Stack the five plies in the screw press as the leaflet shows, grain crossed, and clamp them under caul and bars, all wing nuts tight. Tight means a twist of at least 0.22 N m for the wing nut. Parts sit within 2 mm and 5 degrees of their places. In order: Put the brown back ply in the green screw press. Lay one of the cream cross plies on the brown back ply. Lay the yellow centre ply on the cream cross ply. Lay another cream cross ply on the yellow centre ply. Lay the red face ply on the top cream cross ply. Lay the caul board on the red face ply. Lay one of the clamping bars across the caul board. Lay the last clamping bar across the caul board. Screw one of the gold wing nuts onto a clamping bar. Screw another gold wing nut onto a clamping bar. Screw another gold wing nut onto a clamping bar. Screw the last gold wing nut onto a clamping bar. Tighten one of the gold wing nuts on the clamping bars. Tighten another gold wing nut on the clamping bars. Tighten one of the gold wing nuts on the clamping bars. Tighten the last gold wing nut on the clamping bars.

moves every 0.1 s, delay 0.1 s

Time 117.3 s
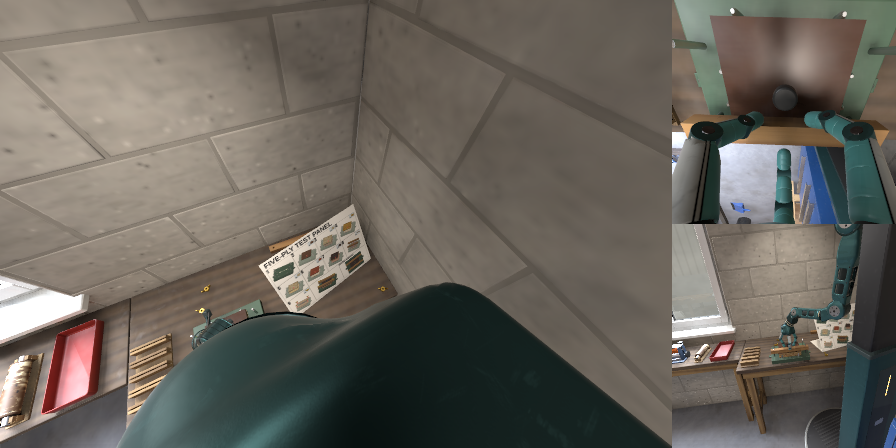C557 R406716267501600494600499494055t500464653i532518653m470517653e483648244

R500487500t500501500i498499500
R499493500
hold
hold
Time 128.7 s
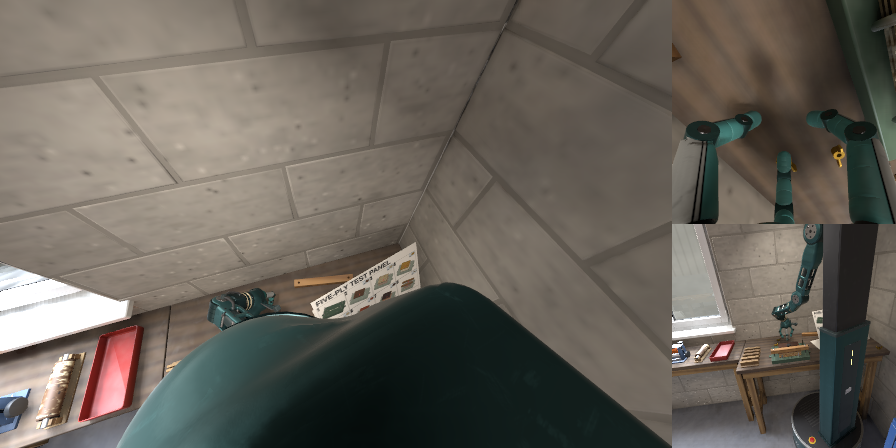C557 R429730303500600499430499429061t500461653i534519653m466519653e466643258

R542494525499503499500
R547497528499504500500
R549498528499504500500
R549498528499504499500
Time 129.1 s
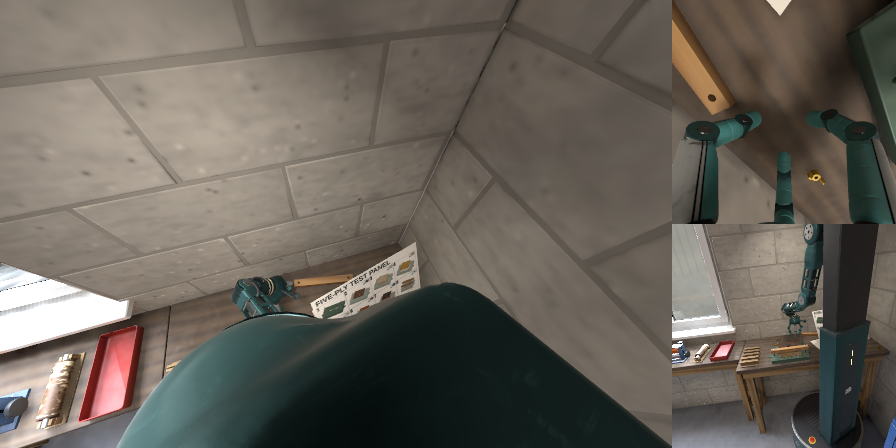C557 R449728314500600497426498433061t500461653i534519653m466519653e476646258

R549498528500504499500
R549499529500504499500
R549499529499504499500
R546498528499504499500
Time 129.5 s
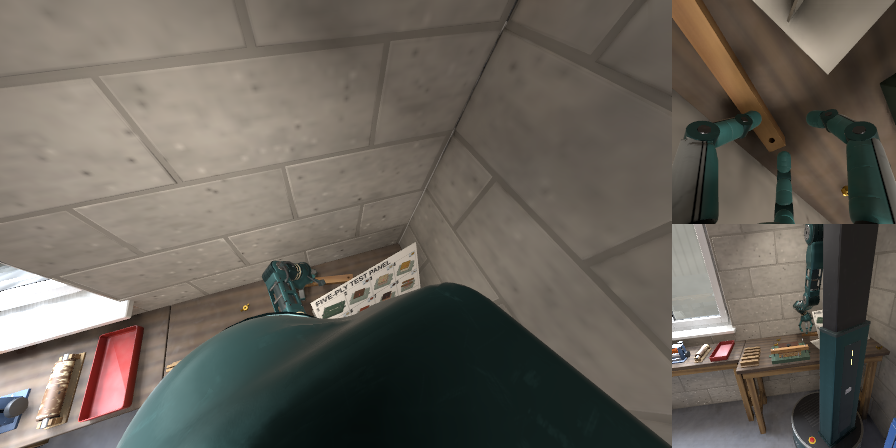C557 R470727327500600495422497438061t500461653i534519653m466519653e481645262

R542498525500504499500
R530498518500503499500
R519499511
R508499505
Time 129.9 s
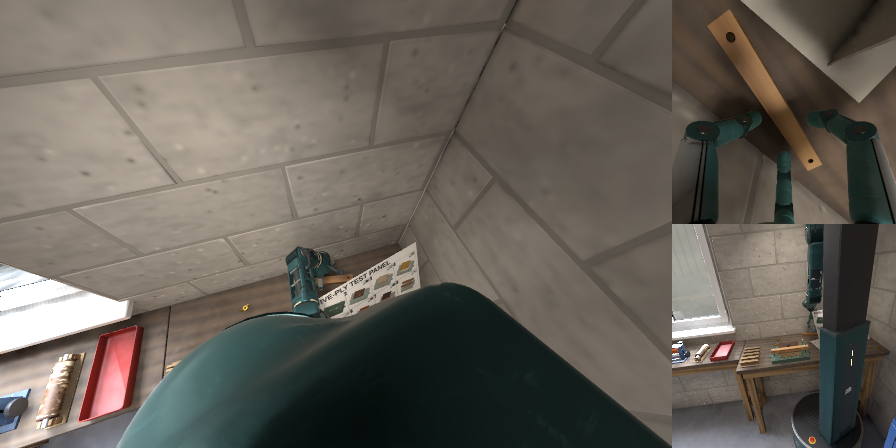C557 R485727335500600494419497441061t500461653i534519653m466519653e484644268

R502500501
R500500500
hold
hold
R500503501
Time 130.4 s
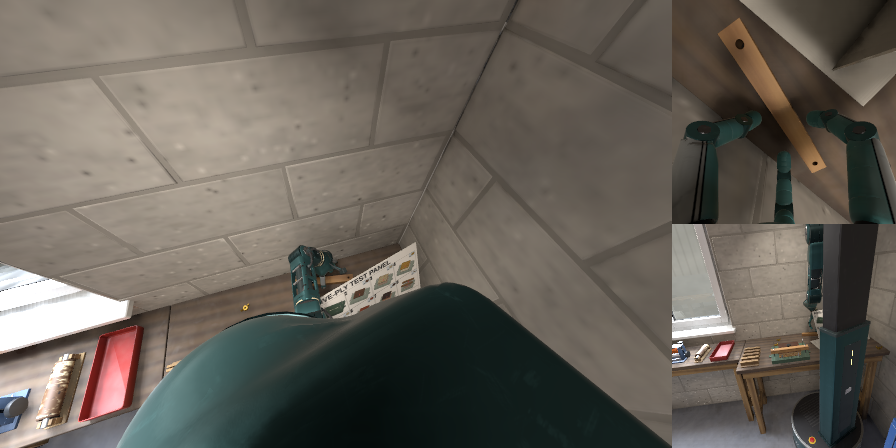C557 R485727335501600494419497441061t500461653i534519653m466519653e484644268

R500507501
R500512501
R501516501
R501518501500501500500
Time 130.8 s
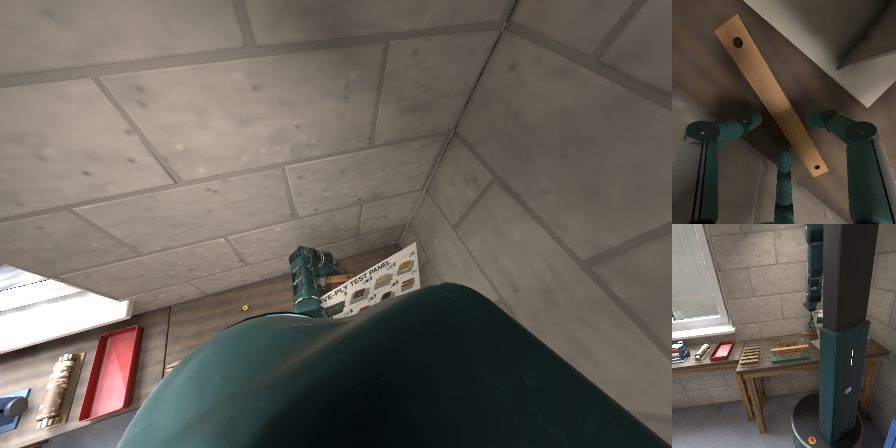C557 R485731335501600494419497441061t500461653i534519653m466519653e483643272

R501517501
R501513501
R500508501
R500504500
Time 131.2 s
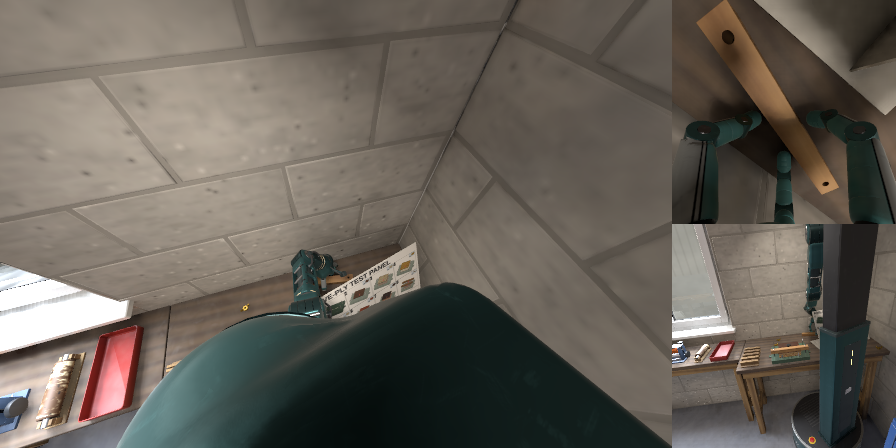C557 R485737336501600494419497442061t500461653i534519653m466519653e482640277

hold
hold
Rt500503500i497498500m503498500
Rt500509500i492495500m508495500
Rt500512500i489494500m511494500
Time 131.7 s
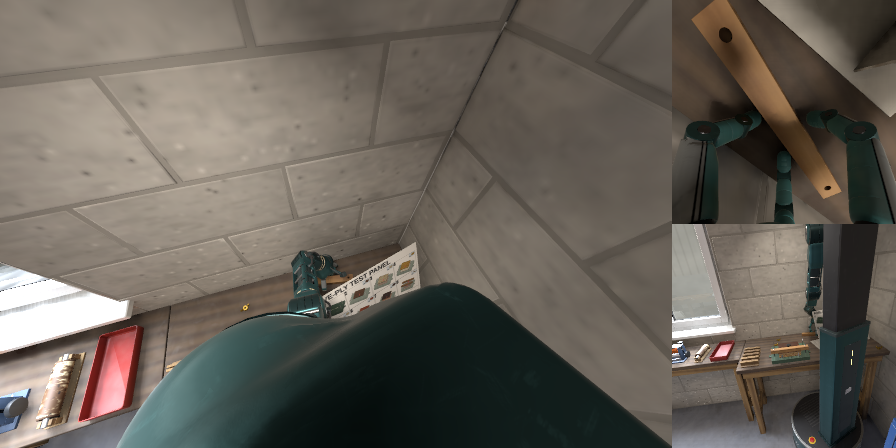C557 R485738336501600494419497442058t500462653i532519653m468519653e482640277

Rt500512500i490494500m510494500
Rt500505498i492495497m508496497
Rt500510495i483490491m515491492
Rt500512494i480488489m517490490
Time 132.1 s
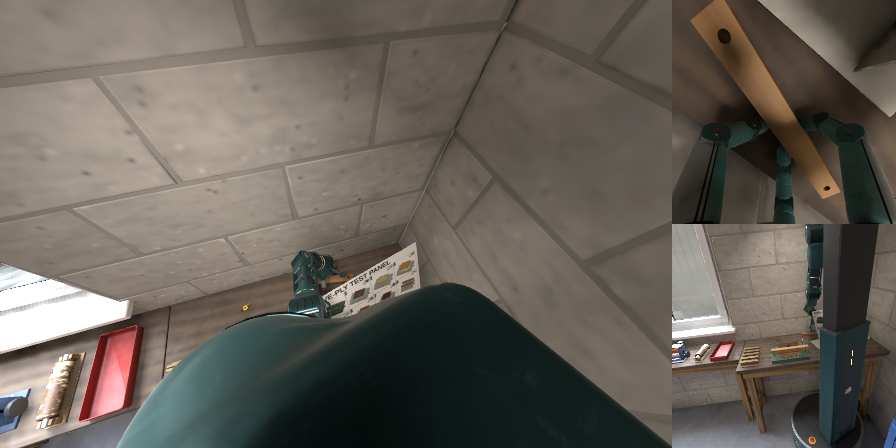C557 R485738336501600494419497442037t500474651i525515653m479512651e482640277

R500497500t500512495
R500493500t500513494i475486487m518490490
R500486500t500514493i471483484m519489488
R500481500t500515492i468482481m521488486
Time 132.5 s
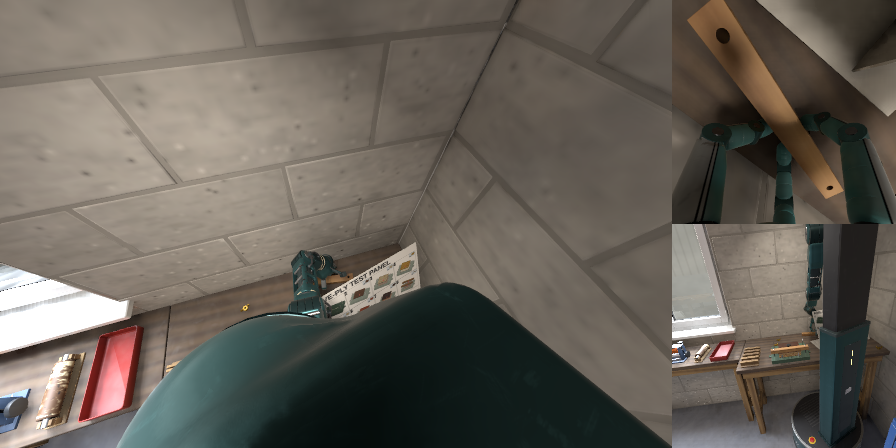C557 R485736336501600494419497442030t500480649i527516653m483510649e483642274

R500483499
R500487500t500511494m519489488
R500493500m517490489
Rt500509496
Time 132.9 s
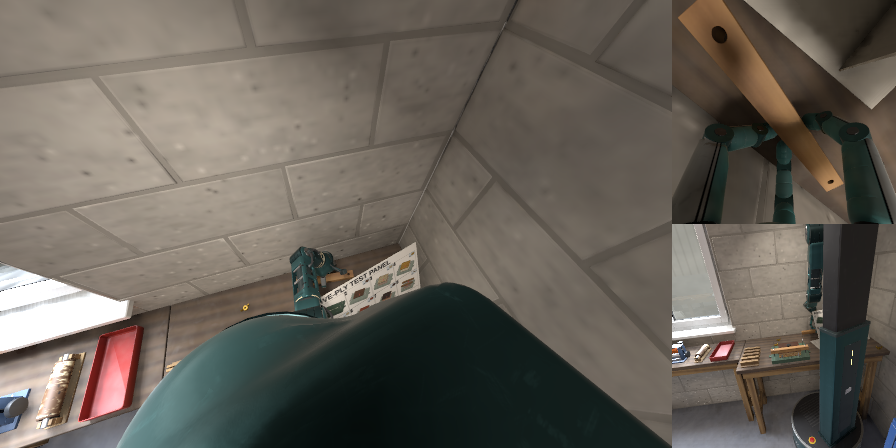C557 R485729336501600494419497442026t500484647i528516653m487508647e484643270

hold
hold
R491497498t500503498i473485487m510494494
R480495495500501501500t500501499i475486489m508496496
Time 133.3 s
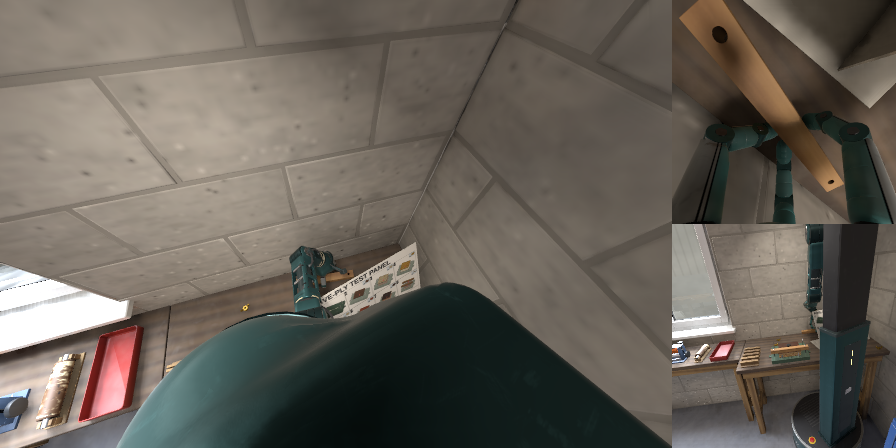C557 R485729335501600494419497442026t500484647i528516653m487508647e483643270

R466492489502502502500i476486489
R453487485504503503500t500503499i474485488m509495495
R446484480506505505500t500506497i470483485m512493493
R444482477508508507500t500509495i467481482m515491490
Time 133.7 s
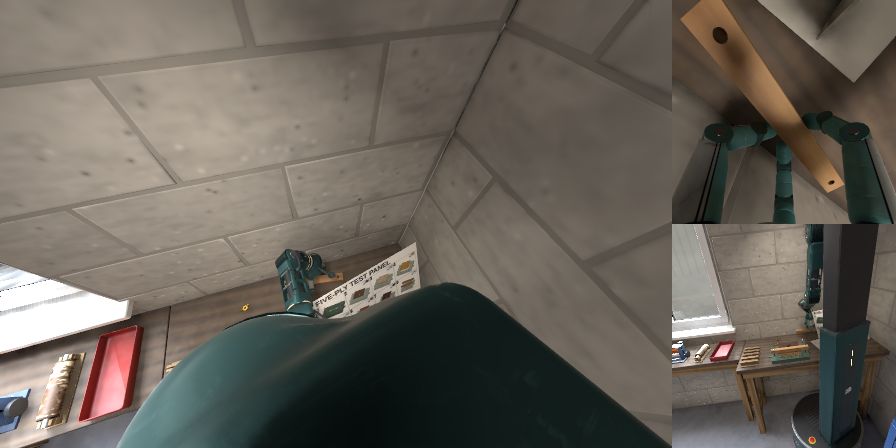C557 R468725330497600499417497445027t500483647i529516653m487508647e480645263

R446480474510513510500t500510495i466481481m516491489
R449479473511517513500
R454478471510522516500t500508496
R460478471508527518500m516491490
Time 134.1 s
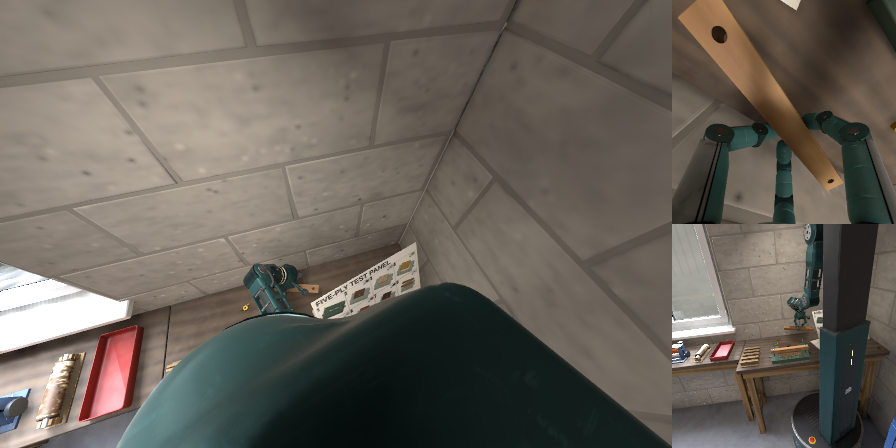C557 R443715318481596520406489467026t500484647i529516653m487508647e481647252

R468480471504530519500i467481482m515491490
R475482472501531520500
R482485473497532519500t500507496
R487487474494532518500i468481482
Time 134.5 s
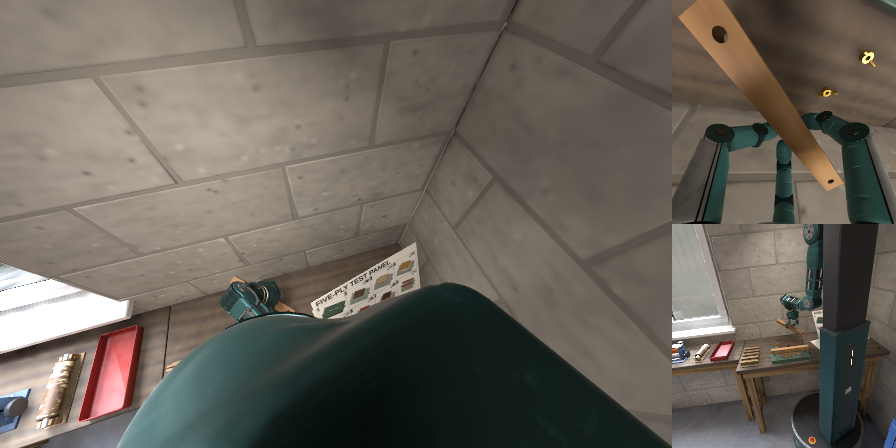C557 R432707308469589534406466505026t500484647i529516653m487508647e484648246

R492489475492532517500
R494491475491532517500
R497493475489532516500
R499495475487532514500i467481482
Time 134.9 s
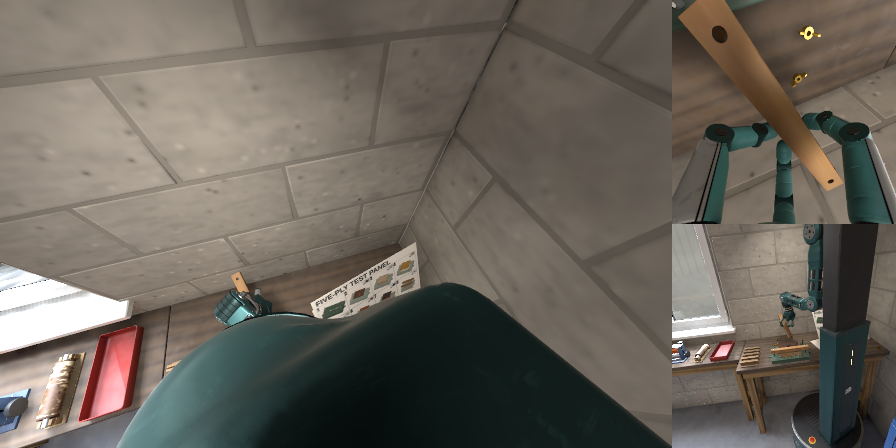C557 R428702295466585541435447555026t500484647i529516653m487508647e489648242

R500498475485532513500
R502500474484532511500
R503501474484532509500
R504503473484532507500
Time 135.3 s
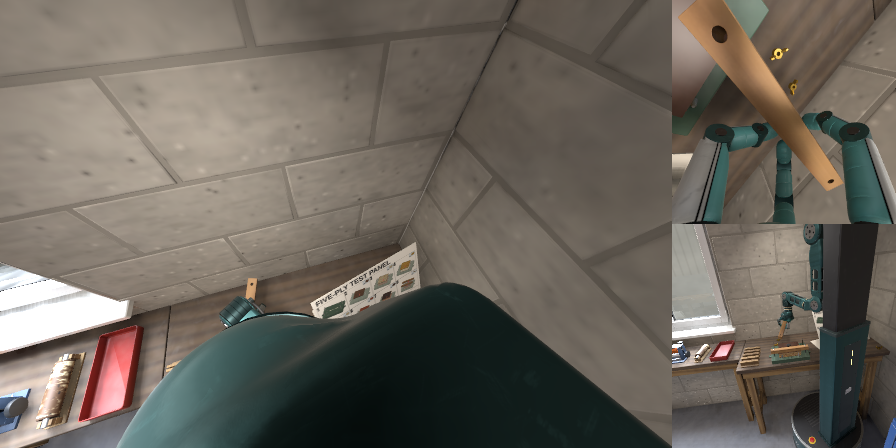C557 R429702285470588538474455585026t500484647i529516653m487508647e494648238

R505506471483532504500
R505508469483532502500
R505510467483532500500
R505512466484533499500
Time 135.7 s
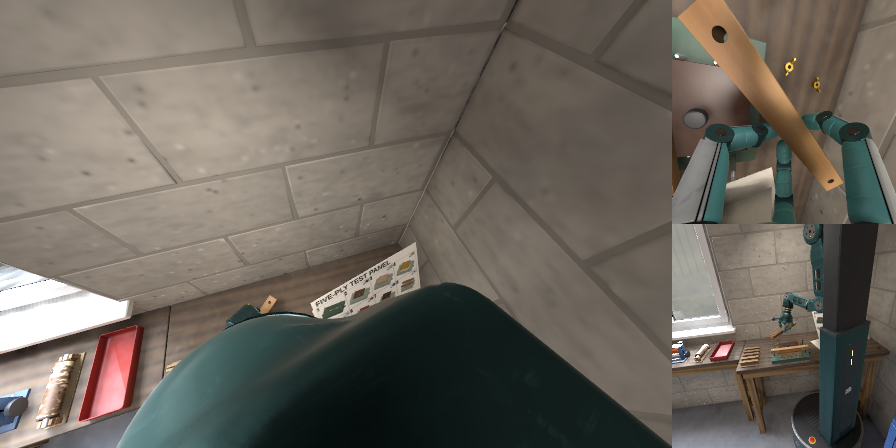C557 R431705272482595527521477595026t500484647i529516653m487508647e500648235

R506512466486532498500
R505511467488530497500
R504508474491523498500
R503505483495515499500
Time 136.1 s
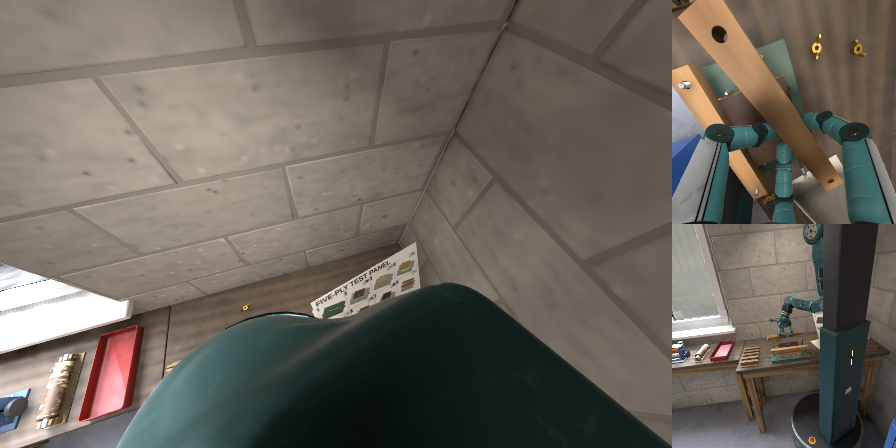C557 R433710257496599513562493578026t500484647i529516653m487508647e506647234

R501502492498507500500
hold
R500500500
hold
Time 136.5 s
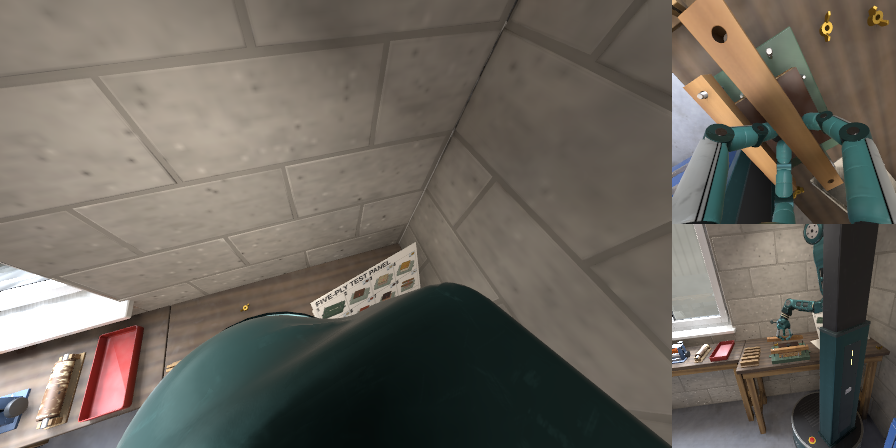C557 R434711254497599510569495572026t500484647i529516653m487508647e508646234

hold
R501500502500501499500
R503502505500501498500
R504504509501502497500
R506504512501503495500
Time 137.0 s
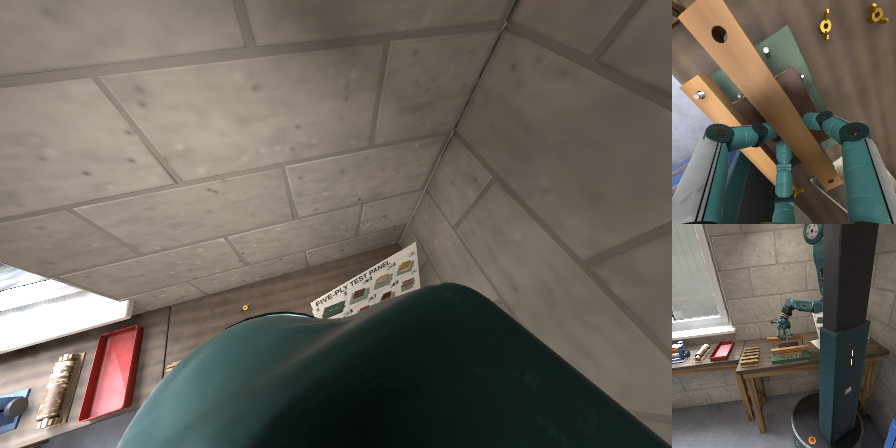C557 R434712255499599510570493572026t500484647i529516653m487508647e506647234

R506504512501503495500
R504503509501502497500
R502503505501501498500
R501502502
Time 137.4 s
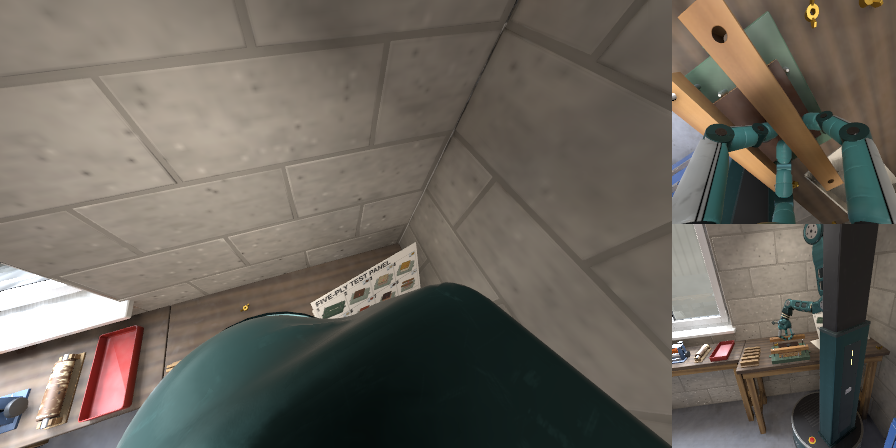C557 R437714259505599511572488569026t500484647i529516653m487508647e504647234

R501503501
R500504500
R500505500
R500504500
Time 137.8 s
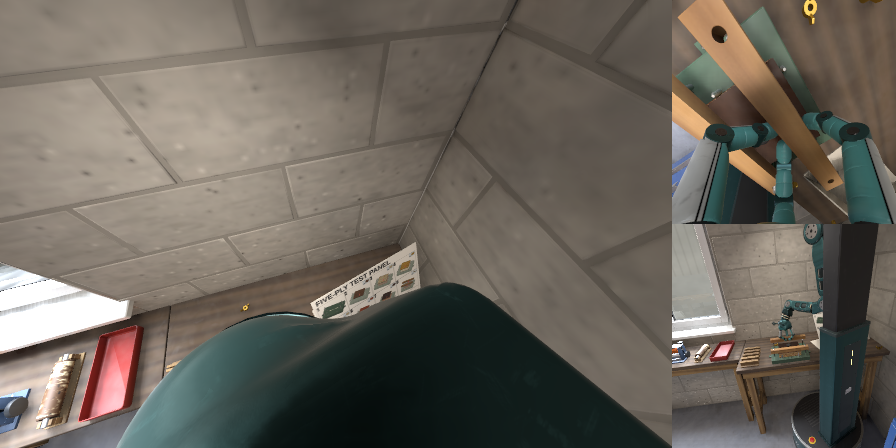C557 R437716260506599512572488569026t500484647i529516653m487508647e504647234

R500503500
R500502500
hold
hold
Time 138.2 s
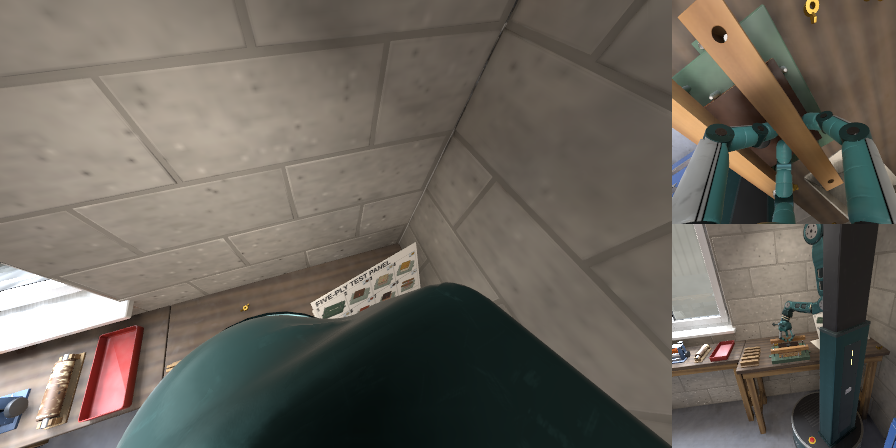C557 R437717260506599512572488569026t500484647i529516653m487508647e504647234

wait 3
R500501500
R500503500
R500507500
R500509500
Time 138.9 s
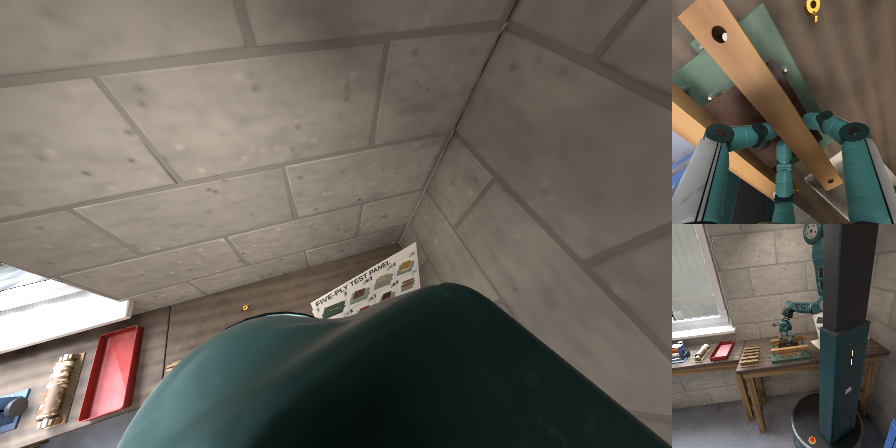C557 R437719260506599512572488569026t500484647i529516653m487508647e503647234

R500510500
R500510500
R499507500
R499504500
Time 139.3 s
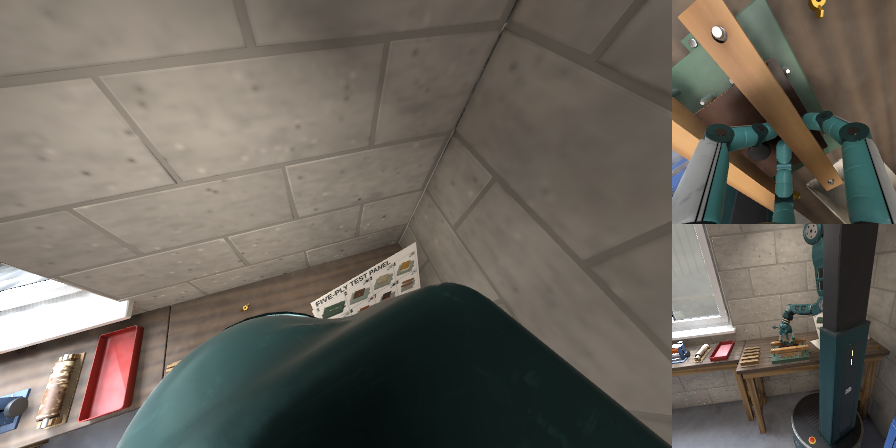C557 R437723260506599512572488569026t500484647i529516653m487508647e503647235

hold
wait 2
R501500500i468481482
Rt500501499i475485488m508495495
R500500500t500490504i489494496m494503502
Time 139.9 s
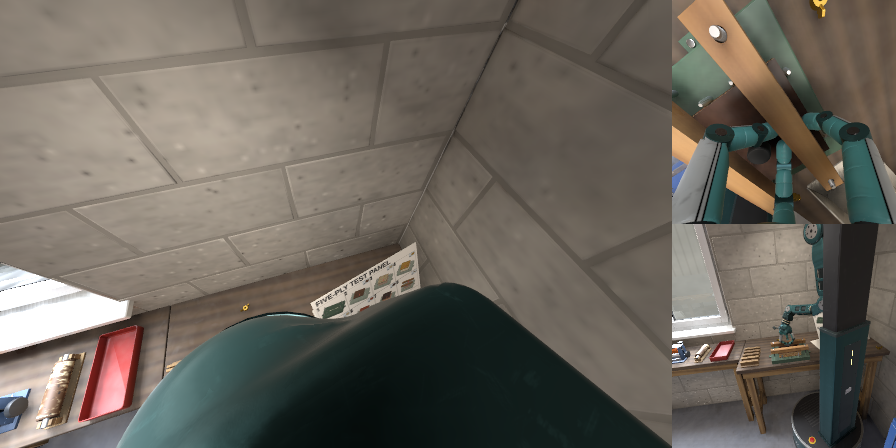C557 R437723260506599512572488569026t500484647i529517653m487508647e503647235

Rt500483505i500500499m485509505
Rt500482506i501501500m482510506
Rt500486503m484509504
Rm494504501
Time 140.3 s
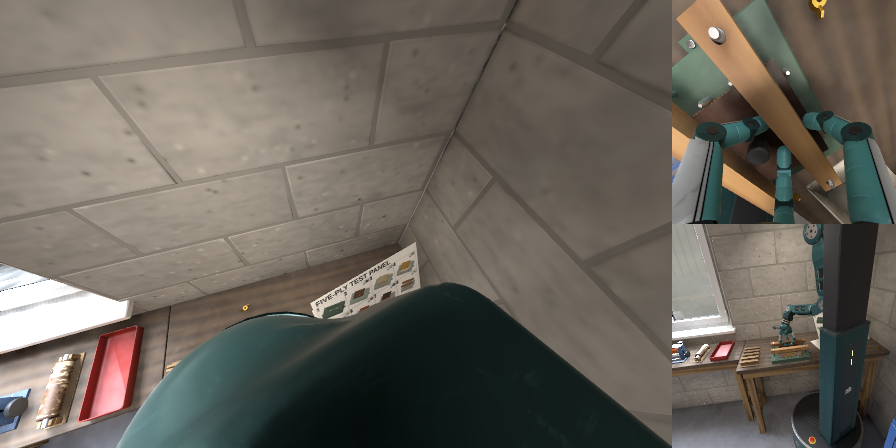C557 R437723260505599512572488569051t500468651i530517653m469518653e502647235

Rt500491502m499501500
Rt500492502
R500501500
R500500500
R500494501t500494502
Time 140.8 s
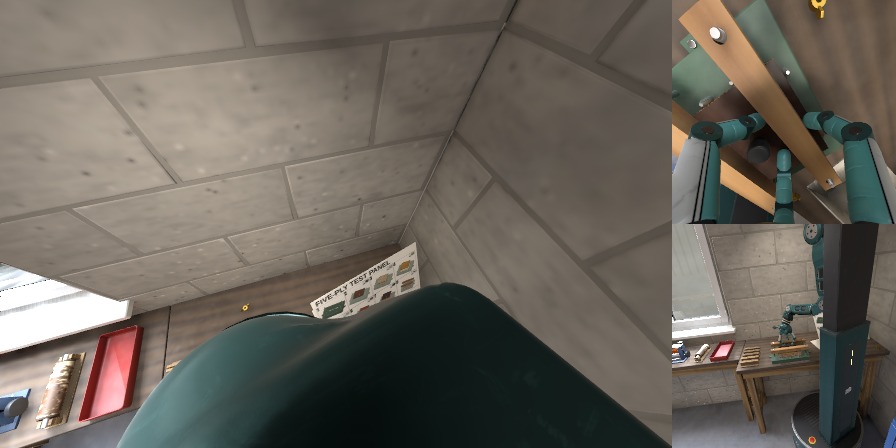C557 R437723260505599512572488569053t500465652i530517653m470518653e502647235

R499487502
R499479502t500502500
R500475501t500505499
R501479500t500505499m501500500
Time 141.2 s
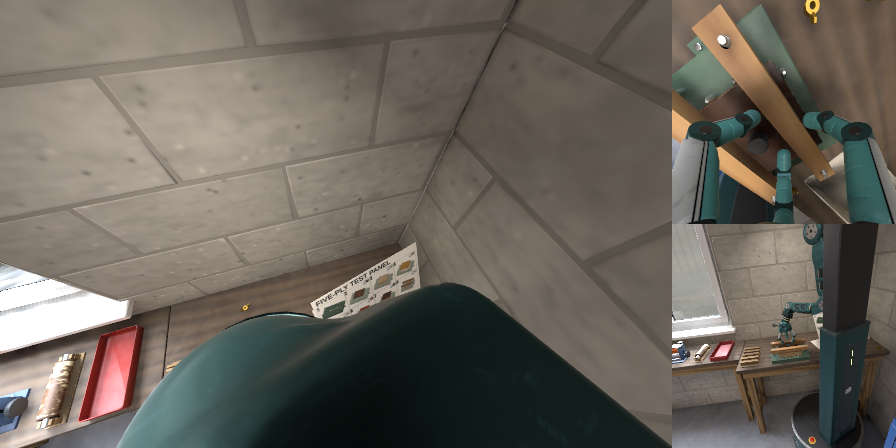C557 R437716261505599512572488569056t500461654i530517653m470518653e503647234

R501487500
R500494500
hold
hold
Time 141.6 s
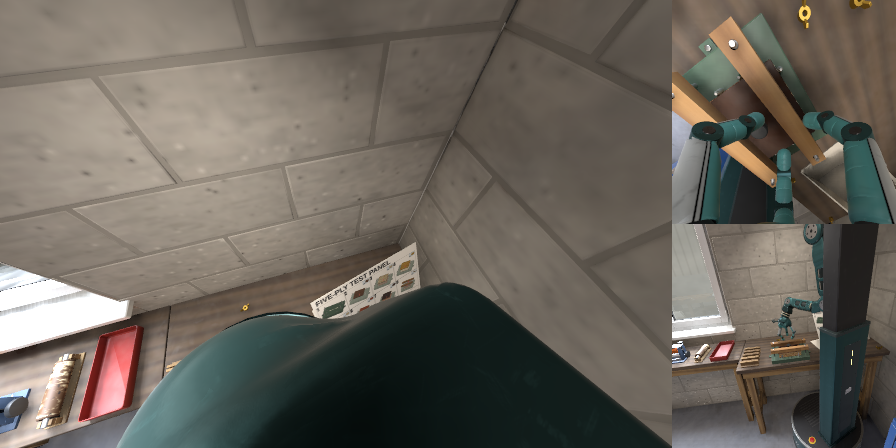C557 R437711261506599512572488569053t500465653i530517653m470517653e504647234

hold
R494502505498501500500t500504500i497498500m503498500
R486504512496501500500t500504499i495497499m504498499
R474509521494502500500t500511496i486492495m513492495
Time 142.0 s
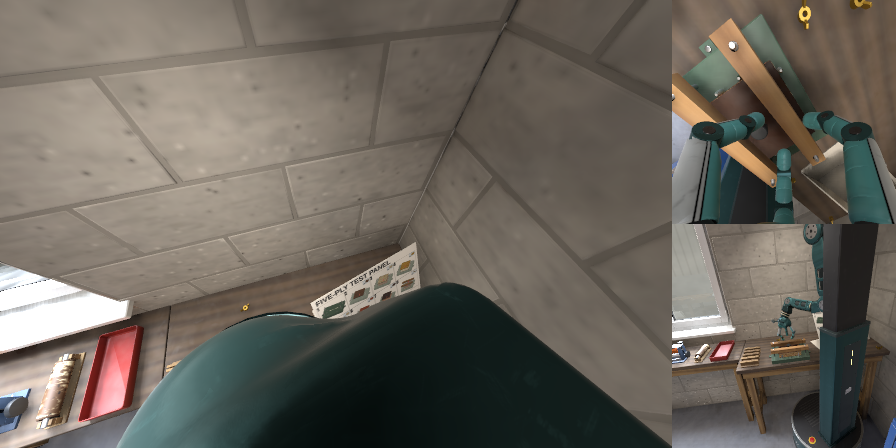C557 R435712262506599510572489568049t500467653i529517653m471516653e499648236

R464514527493505501500t500502499i498499499m502499499
R459520531493508502500t500507499i493496498m508496498
R458524531495512503500t500497502i505503502m495503502
R460525527498515503500m496502502
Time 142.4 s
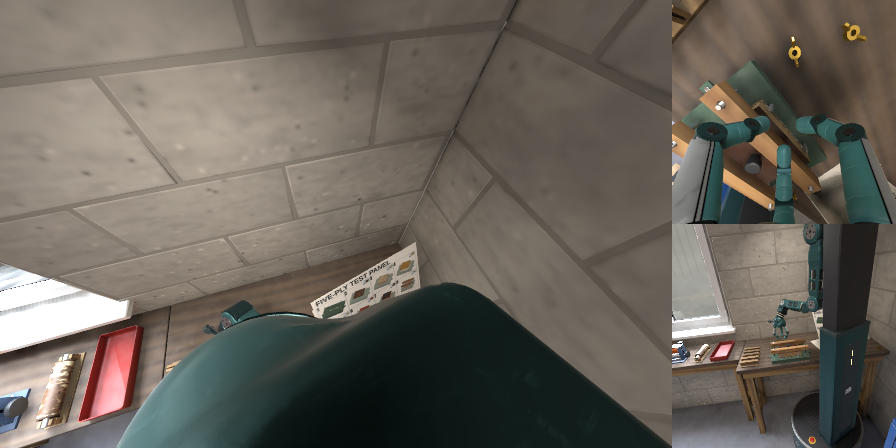C557 R419719274505600499578497562033t500474651i521512650m479512650e481648248

R465525521501516503500i505503502
R474521514502513503500
R484515508502509502500t500499500
R493507504502505501500
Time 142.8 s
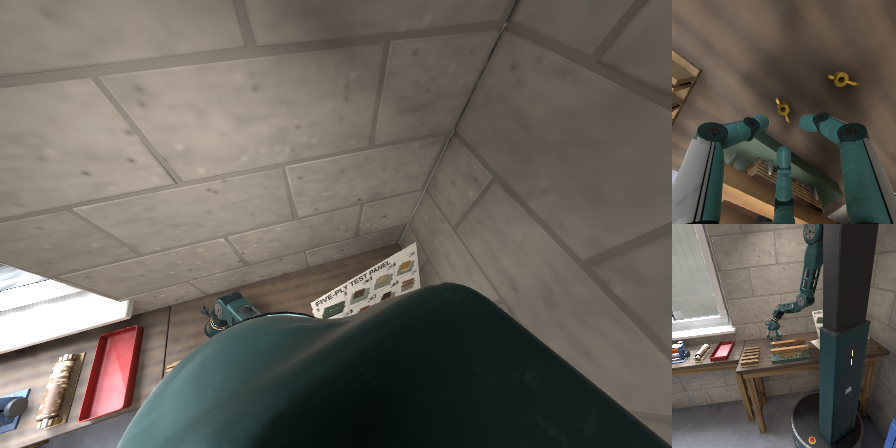C557 R406729282501600499590499545042t500470652i526515652m474515652e470645256

R498502501501502501500
hold
hold
hold
